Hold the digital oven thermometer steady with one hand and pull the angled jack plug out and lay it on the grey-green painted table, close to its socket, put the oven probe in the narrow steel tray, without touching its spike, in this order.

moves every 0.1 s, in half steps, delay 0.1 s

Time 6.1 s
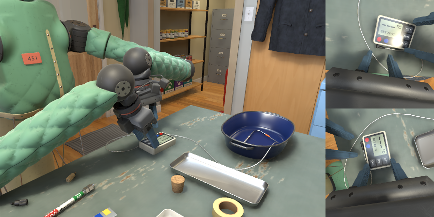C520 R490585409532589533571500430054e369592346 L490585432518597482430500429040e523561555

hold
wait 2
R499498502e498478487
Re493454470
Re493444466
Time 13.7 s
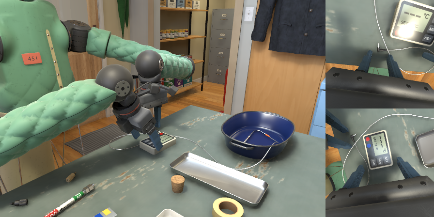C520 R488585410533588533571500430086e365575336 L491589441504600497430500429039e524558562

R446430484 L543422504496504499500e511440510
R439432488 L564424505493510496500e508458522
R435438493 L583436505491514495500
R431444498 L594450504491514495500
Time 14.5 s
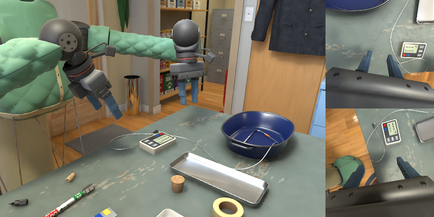C520 R461560406533588533571499429086e346561327 L524566442509598485419498442039e527540572

R468484506 L607488502490516492500
R489492502 L608494500488516492500
L608498500488516492500
L606502500490516492500
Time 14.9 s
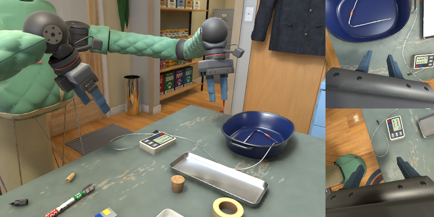C520 R455557406533588533571500430086e340559326 L548564442511596476412498452039e526540577

L604506497490516492500
L603514495489516494500
L598526491491512495500
L589536488493510496500
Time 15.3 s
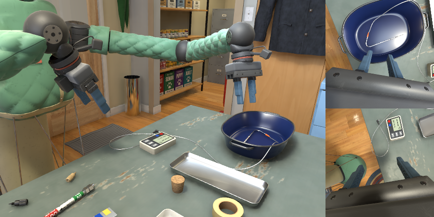C520 R455557406533589533571500430086e340559326 L571567441511594468407499463039e526541577

L561538487
L535530491497500497500
L515516494
hold
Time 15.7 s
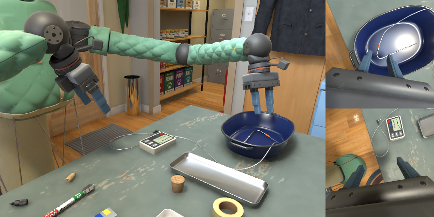C520 R455558406533589533571500430086e340559326 L583574438512593465406499466039e526544572

hold
hold
R499498502
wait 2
L498496499
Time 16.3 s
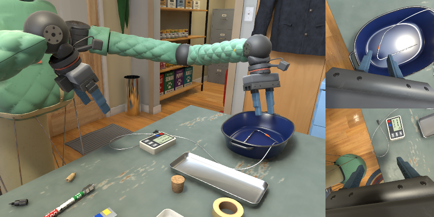C520 R455558406533589533571500430086e340559326 L583574438513593465406500466039e526545572

hold
hold
hold
L500504500500500500486
L504514495
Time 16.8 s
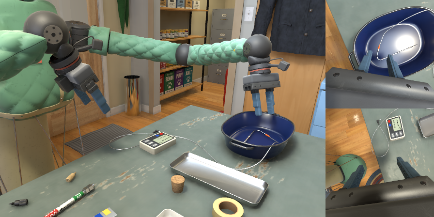C520 R455558406533589533571500430086e340559326 L583574438513593465406500466039e526545572

L506530489e501510473
L507542485501502498500
L508546484
L505544485
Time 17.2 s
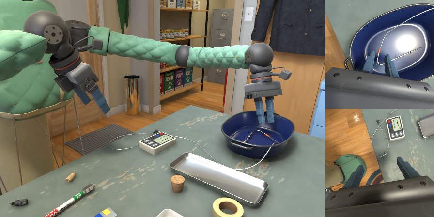C520 R455558406533589533571500430086e340559326 L585582435513593465406500467025e526546569

L504534487
L501524490500500500500
L501512496
L500506500
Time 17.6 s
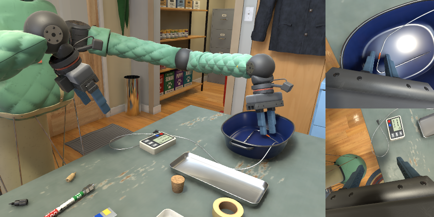C520 R455558406533589533571500430086e340559326 L586589432513593465406500467025e526550566

L499502502
hold
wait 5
L499498502500500500474
hold
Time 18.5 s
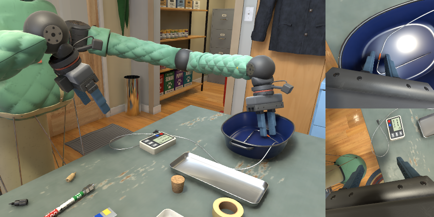C520 R455558406533588533571500430086e340559326 L586590432513593465406500467025e526550566

hold
hold
hold
hold
hold
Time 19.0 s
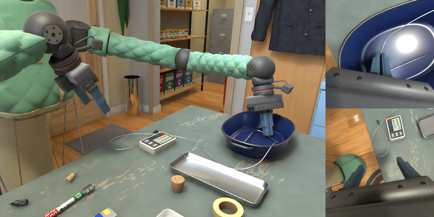C520 R455558406533588533571500430086e340559326 L586590432512593465406500467003e526550566

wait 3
L499496502
L499490502
L499474502
L497450503
L496432501500498500500
L491422495500496500500
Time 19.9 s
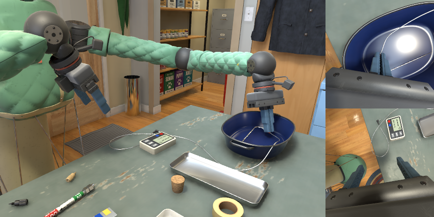C520 R455558406533589533571500430086e340559326 L586585432513593465406500467003e526548566

L479428487500488500500
L467442478500476500500
L455460470500468500500
L452474467500466500500
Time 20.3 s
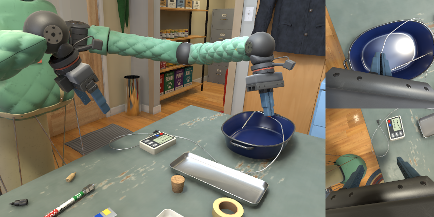C520 R455558406533588533571500430086e340559326 L582571429516593467409500458003e527542563

L446480465500464500500
L446484467500464500500
L446488465500464500500
L448490466500464500500
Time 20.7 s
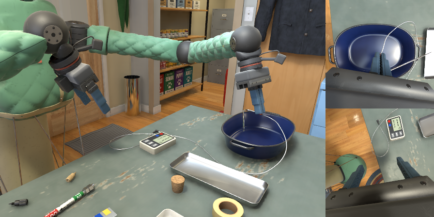C520 R455558406533588533571500430086e340559326 L571567421524593472424500435003e528540557

L446490465500462500500
L446492467500462500500
L446494467500464500500
L448496468500464500500
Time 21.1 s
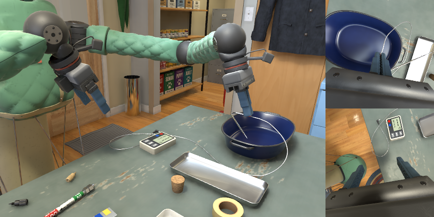C520 R455558406533588533571500430086e340559326 L560565413531593480445500416003e527539548

L444498466500464500500
L444500466500464500500
L446500467500462500500
L446502467500462500500
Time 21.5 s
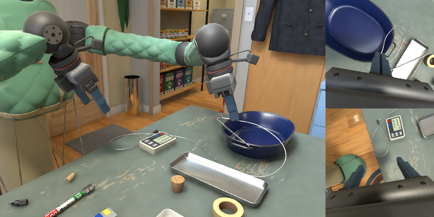C520 R455558406533588533571500430086e341559326 L548566405536593489469500405003e525539536

L445506469500464500500
L443510468500464500500e484490435
L445514469500464500500e487460439
L447516469500464500500e486450440
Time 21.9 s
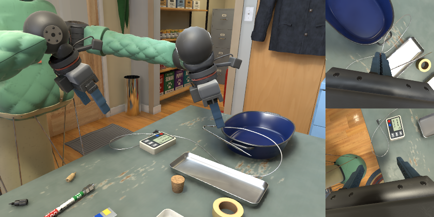C520 R455558406533588533571500430086e341559326 L536568398537593499497500400003e522539523

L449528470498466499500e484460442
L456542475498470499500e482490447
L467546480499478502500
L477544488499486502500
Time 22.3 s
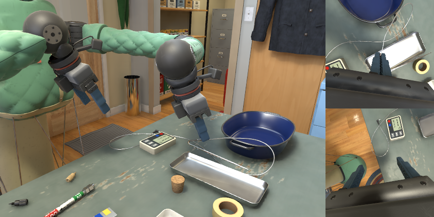C520 R455557406533588533571500430086e341559326 L526574391537592508522500403003e520530512

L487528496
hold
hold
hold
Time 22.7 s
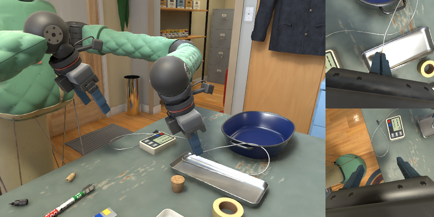C520 R455558406533588533571500430086e341559326 L522582389536593511528500404003e518534509

hold
L504504501499498504500
L506512502497498508500
L503522503494498511500
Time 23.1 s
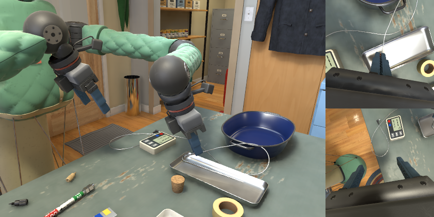C520 R455558406533588533571500430086e341559326 L523582389535593510529500404003e518534509

L501530503494498511500
L501528503496498507500
L499520502
L499510502
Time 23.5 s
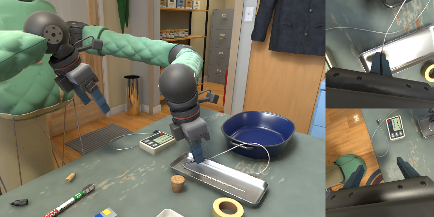C520 R455558406533588533571500430086e341559326 L523588389528596508530499405003e518539511

L499504502
L499500502499500502500
hold
hold
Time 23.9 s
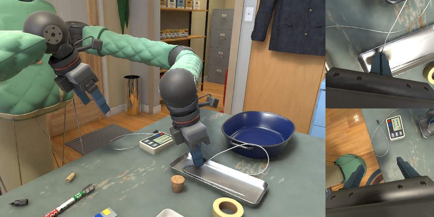C520 R455558406533588533571500430086e341559326 L523590389528596508530499405003e518541511

L499496504500500500514
hold
hold
hold
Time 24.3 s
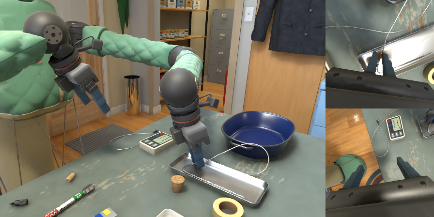C520 R455558406533588533571500430086e341559326 L523590389527596508531499405017e518541511

hold
hold
L499494502
L497488501
L493474502
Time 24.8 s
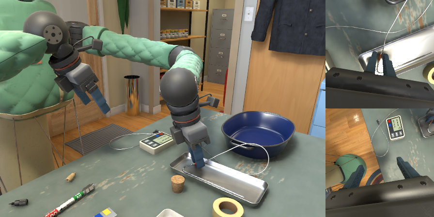C520 R455558406533588533571500430086e341559326 L523590389527596508531499405017e518541511

L487456502
L478436508
L471420518e504448499
L468412531e511404512
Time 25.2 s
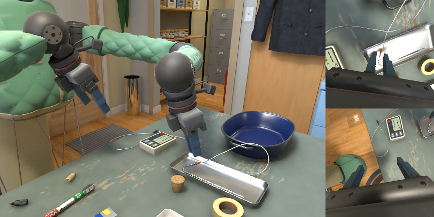C520 R455558406533588533571500430086e341559326 L520580390527596508530499405017e519537511

L465414547e512402527
L462418561500500500500e512408540
L464430570e511422548
L469440566e509446543
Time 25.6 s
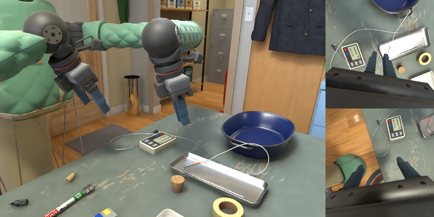C520 R455557406533588533571500430086e341559326 L512562400528596507530498405017e522516518

L476462551e505472529
L487478532e501478515
Le499490502
hold
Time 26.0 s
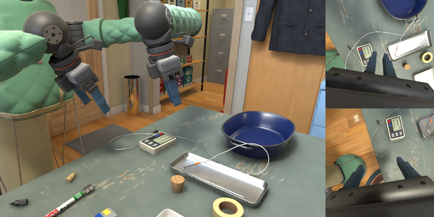C520 R455558406533588533571500430086e341559326 L508555409528596507530498405017e524505527

hold
hold
L499496504
hold
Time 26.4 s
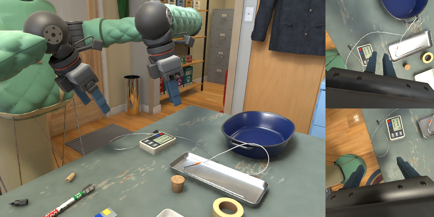C520 R455558406533588533571500430086e341559326 L508555409528596508530499405017e524505528

L499496504
L499496504
hold
L499496504
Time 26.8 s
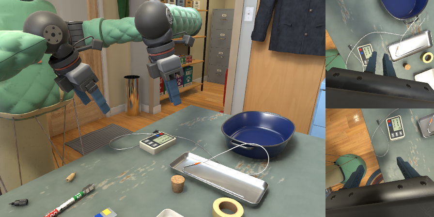C520 R455558406533588533571500430086e341559326 L508555409528596508530499405017e524505528

hold
hold
hold
hold
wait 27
done
